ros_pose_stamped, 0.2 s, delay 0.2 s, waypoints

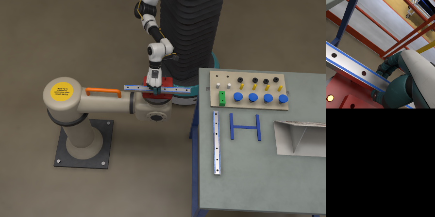R 493 -505 931, 0 1 -100, 86 -51 -1, 24, tips 14 29 124, 23 67 125, 6 67 125, -10 43 56, -22 42 51. Base. Camera 1354 -955 2524, -41 23 -88, 46 89 2
pose: {position: {x: 0.4928, y: -0.5048, z: 0.9309}, orientation: {x: -0.868, y: -0.496, z: 0.000, w: 0.005}}
gripper: {position: 0.0236}
thumb: {thumb_x: 0.0144, thumb_y: 0.0286, thumb_z: 0.1241}
index: {index_x: 0.0230, index_y: 0.0671, index_z: 0.1251}
middle: {middle_x: 0.0064, middle_y: 0.0674, middle_z: 0.1251}
ring: {ring_x: -0.0098, ring_y: 0.0426, ring_z: 0.0560}
little: {little_x: -0.0219, little_y: 0.0416, little_z: 0.0510}
base: {forward: 0.0000, left: 0.0000, turn_left: 0.000}

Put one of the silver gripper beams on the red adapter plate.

pose: {position: {x: 0.4932, y: -0.5048, z: 0.9255}, orientation: {x: -0.866, y: -0.500, z: 0.000, w: 0.004}}
gripper: {position: 0.0094}
thumb: {thumb_x: 0.0193, thumb_y: 0.0642, thumb_z: 0.1078}
index: {index_x: 0.0209, index_y: 0.0477, index_z: 0.1185}
middle: {middle_x: 0.0054, middle_y: 0.0478, middle_z: 0.1165}
ring: {ring_x: -0.0099, ring_y: 0.0429, ring_z: 0.0559}
little: {little_x: -0.0212, little_y: 0.0408, little_z: 0.0519}
base: {forward: -0.0002, left: 0.0000, turn_left: -0.001}
